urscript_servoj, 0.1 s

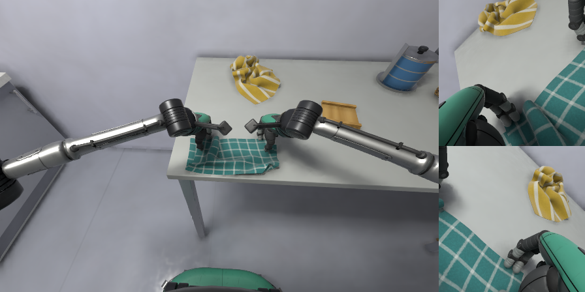R joints 60 47 -73 108 35 -63 56, 517 -115 16, -1 2 -100, 99 17 0, 31, tips 15 24 124, 23 70 126, 6 70 125, -10 40 66, -22 39 60. L joints 59 41 -73 107 31 -68 58, 512 78 16, 0 0 -100, -98 18 0, 33, tips 16 -23 124, 24 -70 125, 7 -71 125, -10 -40 66, -22 -39 60. Torso joints 264. Base. Head 3 46. Camera 123 4 490, 62 4 -79, 5 -100 -1
servoj([1.0448, 0.8173, -1.2826, 1.8808, 0.6053, -1.1037, 0.9845]) # right
rq_move(173) # right
set_thumb([0.015, 0.024, 0.124]) # right
set_index([0.023, 0.070, 0.126]) # right
set_middle([0.006, 0.070, 0.125]) # right
set_ring([-0.010, 0.040, 0.066]) # right
set_little([-0.022, 0.039, 0.060]) # right
servoj([1.0341, 0.7121, -1.2827, 1.8682, 0.5385, -1.1806, 1.0198]) # left
rq_move(168) # left
set_thumb([0.016, -0.023, 0.124]) # left
set_index([0.024, -0.070, 0.125]) # left
set_middle([0.007, -0.071, 0.125]) # left
set_ring([-0.010, -0.040, 0.066]) # left
set_little([-0.022, -0.039, 0.060]) # left
set_torso([0.264])
set_base([0.000, 0.000, 0.0000])
set_head([0.0531, 0.8019])

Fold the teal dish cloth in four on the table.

servoj([1.0435, 0.8161, -1.2841, 1.8777, 0.6044, -1.1017, 0.9843]) # right
rq_move(170) # right
set_thumb([0.015, 0.024, 0.125]) # right
set_middle([0.006, 0.070, 0.126]) # right
set_ring([-0.010, 0.040, 0.065]) # right
set_little([-0.021, 0.039, 0.059]) # right
servoj([1.0305, 0.7328, -1.2753, 1.8646, 0.5464, -1.1663, 1.0110]) # left
rq_move(166) # left
set_thumb([0.016, -0.022, 0.124]) # left
set_index([0.024, -0.071, 0.125]) # left
set_middle([0.006, -0.071, 0.125]) # left
set_little([-0.021, -0.039, 0.060]) # left
